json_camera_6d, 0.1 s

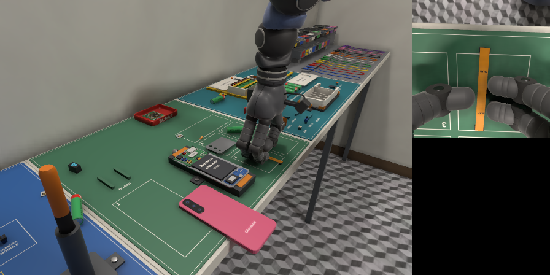R 133 40 636, 0 87 49, -64 38 -67, 12, tips 0 -18 158, 15 16 160, -15 17 160. Base. Camera 349, 1 -87 -49
{"arm": {"position": [0.133, 0.040, 0.636], "rotation": [0.770, 0.313, -0.557, -0.638, 0.381, -0.669], "gripper": 0.012, "thumb": [0.000, -0.018, 0.158], "index": [0.015, 0.016, 0.160], "middle": [-0.015, 0.017, 0.160]}, "base": [0.000, 0.000, 0.000]}

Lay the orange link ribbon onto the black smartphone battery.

{"arm": {"position": [0.133, 0.040, 0.636], "rotation": [0.770, 0.314, -0.556, -0.638, 0.381, -0.669], "gripper": 0.010, "thumb": [0.000, -0.016, 0.158], "index": [0.015, 0.014, 0.160], "middle": [-0.015, 0.014, 0.160]}, "base": [0.000, 0.000, 0.000]}
